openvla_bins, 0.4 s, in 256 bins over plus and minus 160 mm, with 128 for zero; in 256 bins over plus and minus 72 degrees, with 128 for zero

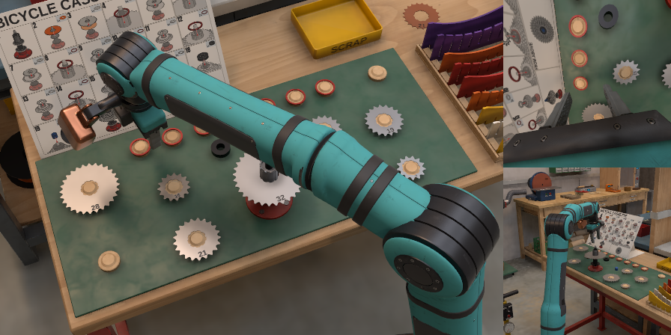R -201 -73 1284, -3 41 91, 56 76 -33, 59. Camera 1143, -2 -54 -84

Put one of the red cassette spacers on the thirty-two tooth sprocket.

113 139 170 121 129 125 137
